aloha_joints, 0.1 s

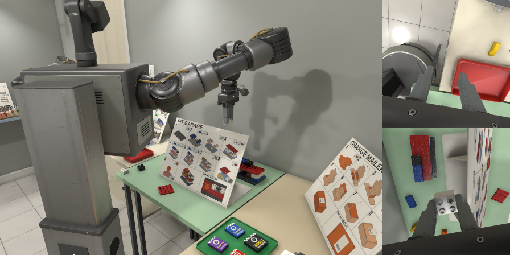R joints 134 62 -129 126 -79 17 81, 398 -418 299, 0 1 -100, -93 38 1, 31. L joints 98 23 -126 105 -57 0 45, 492 203 108, 0 0 -100, 83 -56 0, 41. Torso joints 781. Base. Camera -718 -524 652, 92 23 -33, 23 -97 -4
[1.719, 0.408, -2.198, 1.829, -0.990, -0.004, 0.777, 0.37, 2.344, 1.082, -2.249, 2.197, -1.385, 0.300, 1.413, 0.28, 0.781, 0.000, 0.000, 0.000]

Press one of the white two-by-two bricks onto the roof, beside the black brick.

[1.721, 0.408, -2.198, 1.831, -0.991, -0.003, 0.779, 0.37, 2.283, 1.148, -2.307, 2.034, -1.387, 0.216, 1.255, 0.00, 0.780, 0.000, 0.000, 0.000]
